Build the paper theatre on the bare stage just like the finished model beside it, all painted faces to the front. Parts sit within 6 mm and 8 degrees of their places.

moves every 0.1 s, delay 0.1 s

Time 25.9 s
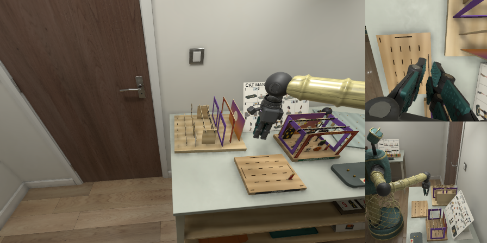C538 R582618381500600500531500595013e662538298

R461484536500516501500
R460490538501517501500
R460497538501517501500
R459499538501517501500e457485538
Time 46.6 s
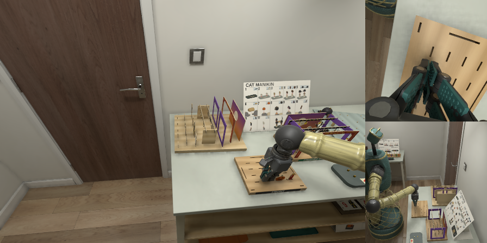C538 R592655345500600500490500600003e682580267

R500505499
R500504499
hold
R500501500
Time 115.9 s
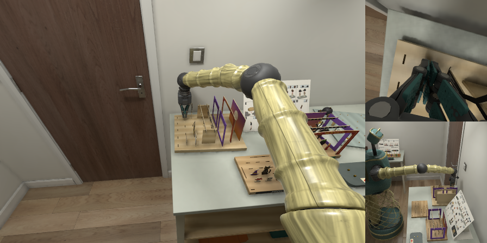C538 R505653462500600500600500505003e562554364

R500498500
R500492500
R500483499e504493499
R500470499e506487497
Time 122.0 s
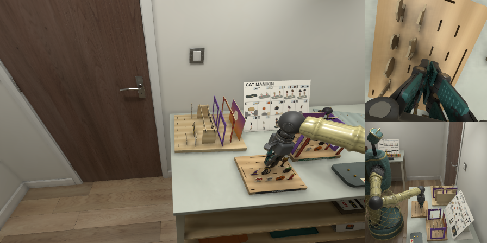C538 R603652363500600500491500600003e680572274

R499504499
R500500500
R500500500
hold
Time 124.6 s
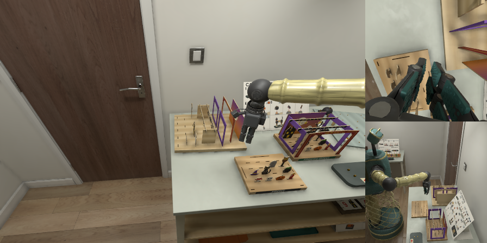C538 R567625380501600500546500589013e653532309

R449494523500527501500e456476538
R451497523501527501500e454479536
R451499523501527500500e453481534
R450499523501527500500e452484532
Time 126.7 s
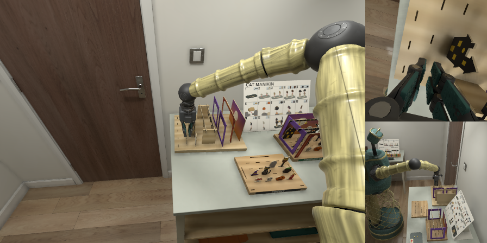C538 R508644408500600500600500505013e593525349

R500500500
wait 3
R499505500
R497511499500501500500
R497518499
R498521500e496512506
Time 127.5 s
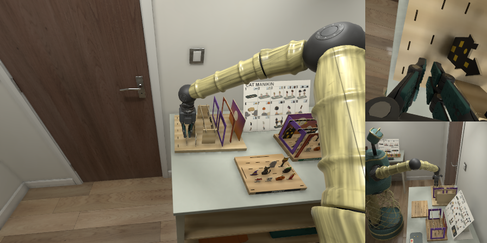C538 R507647407500600500600500504013e591527351

R499518500
R500512500
R500504499
R500501499500500500487
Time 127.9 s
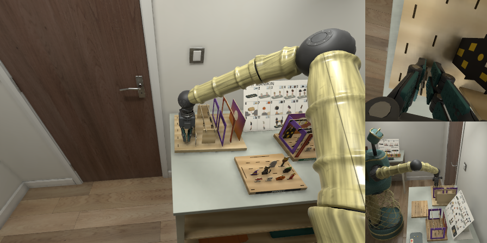C538 R507654408500600500600500504013e590530352

hold
hold
hold
R500499499
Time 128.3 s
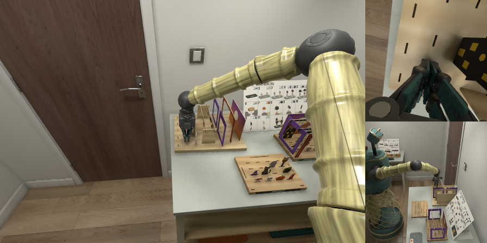C538 R507654408500600500600500504003e590530352

R500492499
R500483500
R500469500e506486492
R499458499e509482489
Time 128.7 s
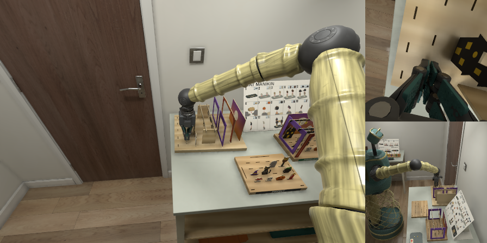C538 R507644407500600500600500504003e592526350

R499452499e509480487
R502453499500499500500e510480486
R513461494499496500500e518483484
R525469487499492499500e529486480
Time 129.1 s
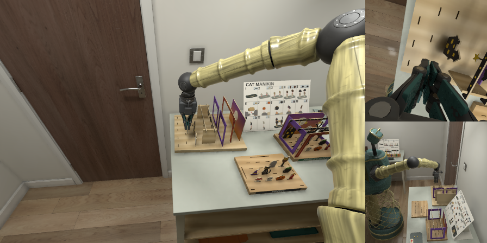C538 R509627406500600500600500507003e598518344

R537477480500485500500e542493477
R544483476500478500500e550499474
R547489475499474500500e552506473
R547496474499471499500e551511473
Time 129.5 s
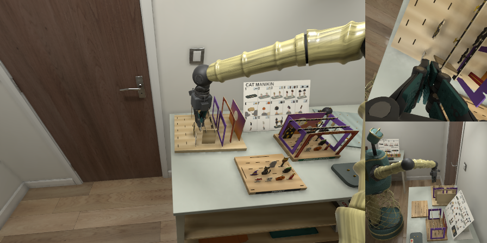C538 R527620397499600501593500536003e618517333

R547504474499470499500e550516473
R547512474499471499500e547520473
R547516475499471499500e546523472
R546517475500471500500e545525470
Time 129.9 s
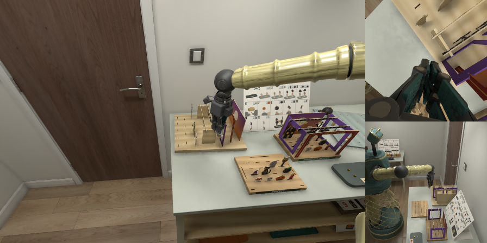C538 R547623386500600500569500572003e639525321

R546517475500470500500e544527467
R546517475500471499500e543530465
R546517475499472499500e540532464
R545517475499472499500e539534461
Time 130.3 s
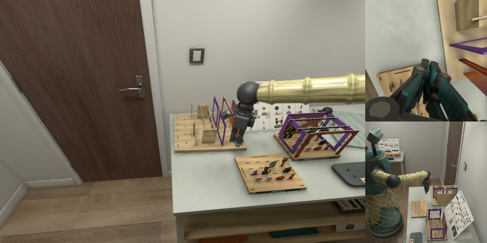C538 R567631375499600500532500595003e658538305

R546517475500472499500e537538457
R546518475500474499500e535543455
R540522478499481499500
R532527482499488499500
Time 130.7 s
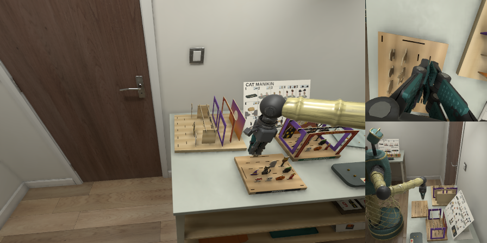C538 R586639365499600500497500600003e673556287

R519526490500494499500
R508522495
R501513499500499499500
R499506500
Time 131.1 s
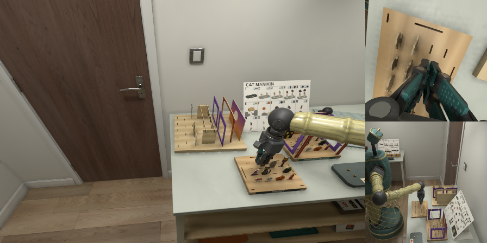C538 R591648362500600500491500600003e676562282

R500502500
hold
hold
hold
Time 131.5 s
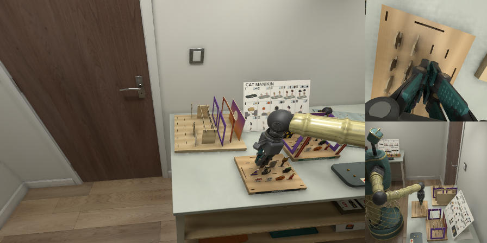C538 R591649362500600500490500600003e676562282

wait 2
R499500500
R498502500
R498503500
R499504500
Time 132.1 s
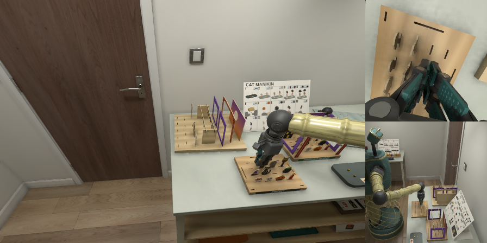C538 R591650362500600500490500600003e676562283

R499505499
R499505499
R500506500
R500505500
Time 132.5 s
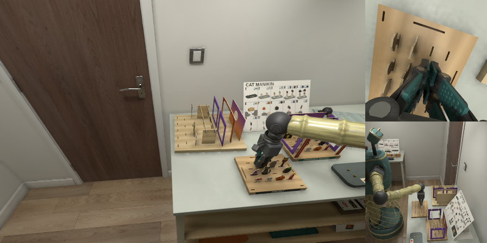C538 R591652362500600500491500600003e675562284

R500504500
R500505500
R500504500
hold
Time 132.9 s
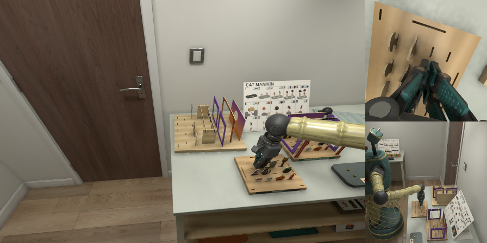C538 R591654362500600500491500600003e675562284

hold
R500500500
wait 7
R500500500500500500510
R500500500500500500507
hold
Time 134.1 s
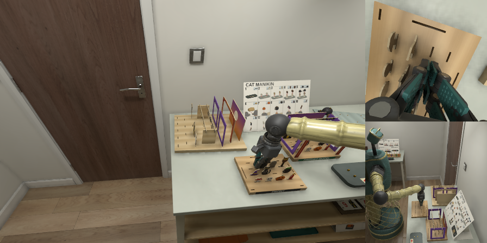C538 R591654362500600500491500600011e675562284

hold
R499497499
R499490499
R499481500
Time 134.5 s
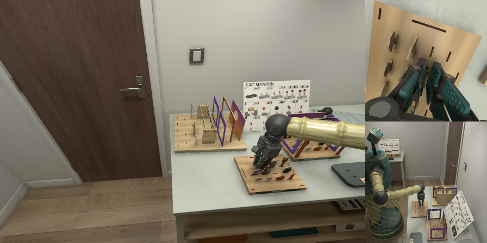C538 R591653362500600500491500600013e675562283

R499468500
R497459502500501500500
R491459511500502500500
R484463521500504500500
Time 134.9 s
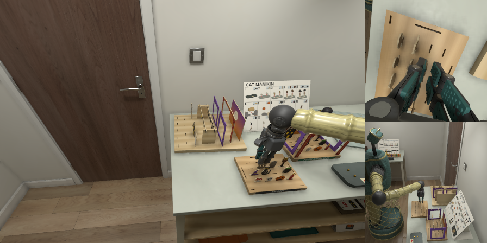C538 R590639363499600501492499600013e675559283

R478465530499507499500e479462532
R475463533499511499500e474459535
R475463533500514500500
R475463534501516500500
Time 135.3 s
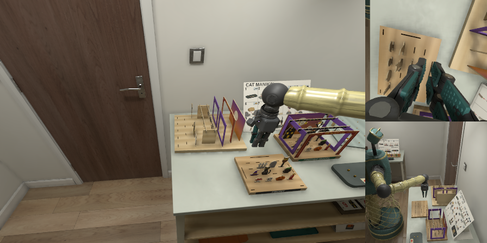C538 R581624375500600499504501600013e665541296

R473469536501518500500
R470476540500520500500
R468486543500522500500e461475537
R467494544501522500500e460482538
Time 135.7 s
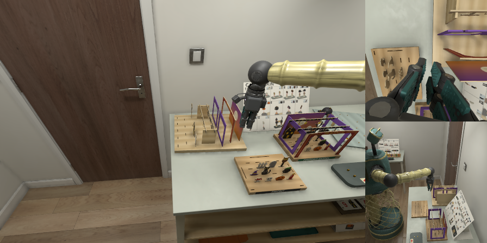C538 R569612392500600499532501595013e649527311

R468499545501522500500e458485537
R467501545501523501500e456487536
R467502544501523501500e456492535
R467503545501523500500e455496534
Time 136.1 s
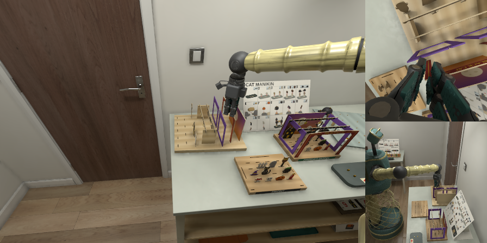C538 R555611411500600499562501578013e629521327

R468505545501522500500e454499533
R468506545501522500500e453502531
R468505545502523500500e452504530
R468505545502523500500e451508529
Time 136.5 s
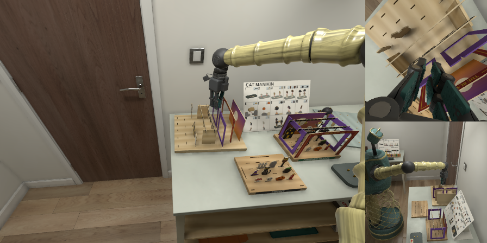C538 R541613431500600499584501554013e608522341

R468505545501523500500e449511528
R468506545501522500500e448516527
R467506546501521500500e446520525
R469508543501518499500e446524523
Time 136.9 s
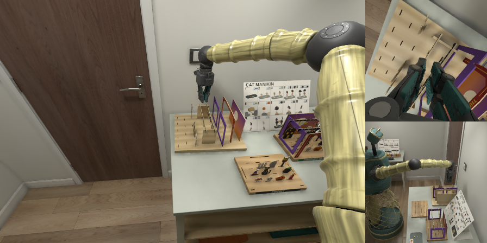C538 R527615450500600499597501523013e585529353

R473514539502514499500e452529521
R479521532502508500500e461530517
R489524519501504500500e477524510
R497521507
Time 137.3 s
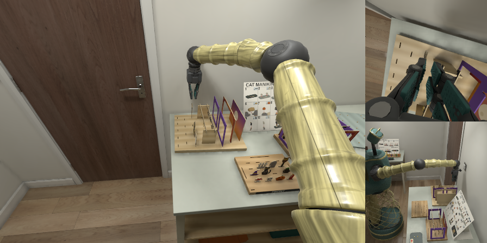C538 R516622466500600499600500505013e567541361

R502511500
R502503499
hold
hold
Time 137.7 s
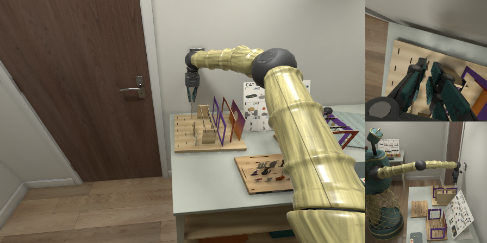C538 R516626466500600500600500505013e567542361

hold
hold
hold
R501499500
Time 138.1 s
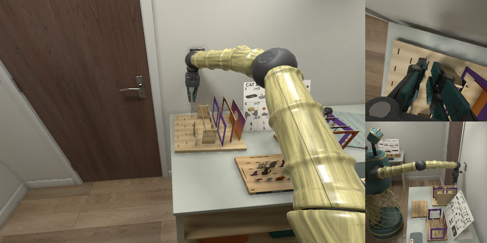C538 R516626466500600500600500505013e567542361

hold
hold
R499500499
hold
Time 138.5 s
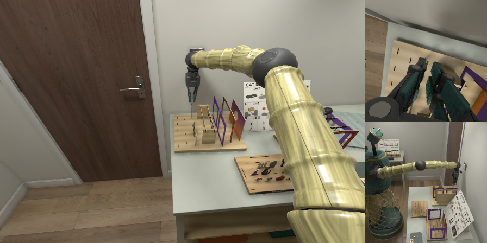C538 R516626466500600500600500505013e567542361

R500504500
R501509500
R501519500
R501527500
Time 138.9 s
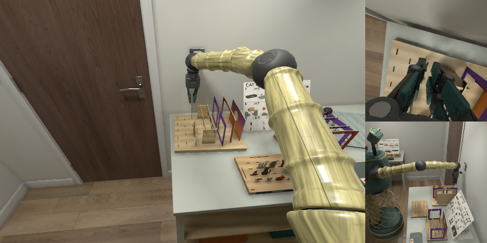C538 R517630466500600500600500505013e567544362

R500530499
R500529499
R499522500
R500515500
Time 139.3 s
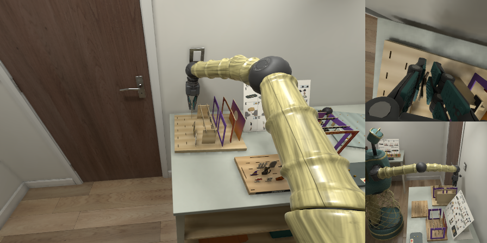C538 R517642466500600500600500505013e566550363

R500508500e503507501
R500503500501500500487
hold
R499499499500500500500
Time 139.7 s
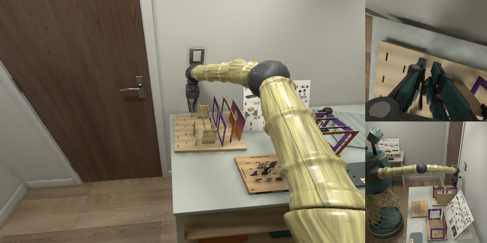C538 R517645466500600500600500505003e567552363

hold
hold
R500495500
R500487500
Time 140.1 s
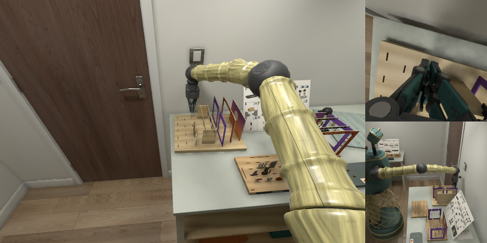C538 R517644466500600500600500505003e567551363

R500474500
R500462499
R500453499
R499449499e501479494
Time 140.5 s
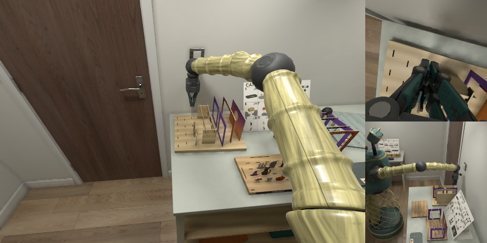C538 R517629466500600500600500505003e567543361

R502452497
R507458494500499500500
R516466485500496500500
R527473474499493500500
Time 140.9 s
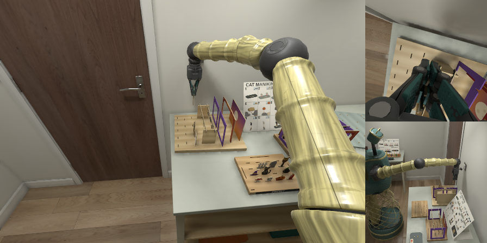C538 R520611463500600501600500507003e573532357

R535477467499489500500e550474479
R537479465499485500500e553478476
R537480465499482500500e552481474
R537481465499481500500e549484474
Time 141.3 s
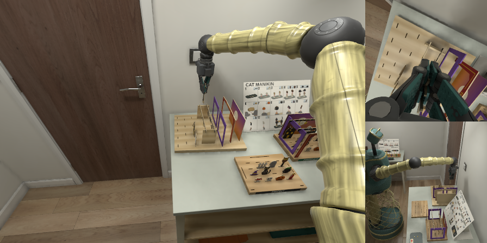C538 R535602449500600501596500528003e594521347

R538482463499480500500e549487472
R538485462499479500500e549492471
R539488463499479500500e548496471
R540491463499479499500e547500470
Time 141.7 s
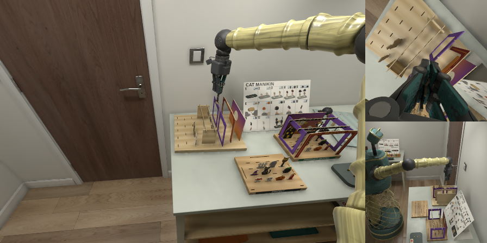C538 R551595433500600501583500555003e616517334

R539495463498479499500e546504469
R539498462498479500500e546508468
R540499462499479500500e546511466
R540500462499479500500e545514465
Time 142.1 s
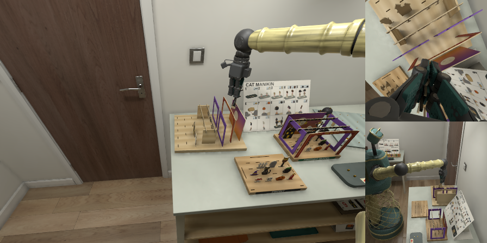C538 R568594417500600501563500578003e636520320

R539503461499479499500e543518465
R538509462499479499500
R538515464499479500500
R537519465499480500500
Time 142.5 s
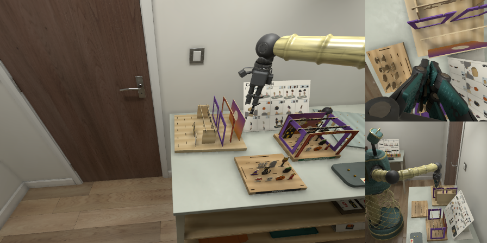C538 R585597402500600501536499593003e655529304

R534525467499481500500
R531531469499483499500e531538471
R529536472499485499500
R528539473499486500500
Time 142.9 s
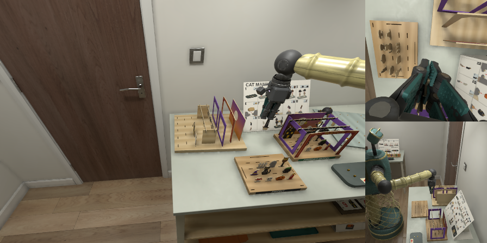C538 R599610388500600500511500599003e668545291

R527539473500486500500
R527538473500488500500
R526537475500492499500
R523538477500495499500
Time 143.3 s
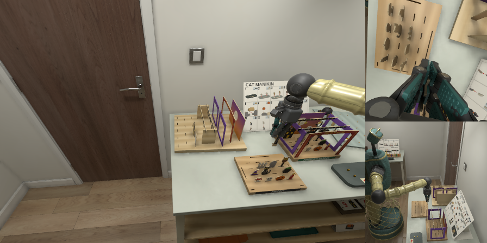C538 R611626377500600500494500600003e678563278

R516533483500497500500
R508526491499498500500
R502517498
R498509500500500499500
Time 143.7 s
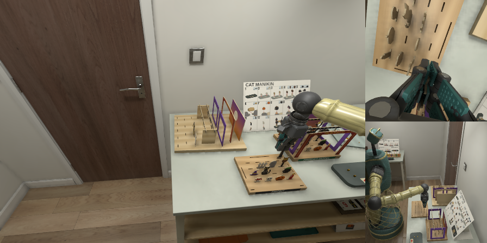C538 R615639373500600500490500600003e679571272

hold
R498499499
hold
hold
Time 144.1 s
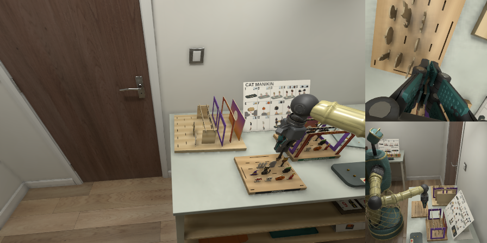C538 R615639373500600500490500600003e680571273

hold
hold
hold
R498499500
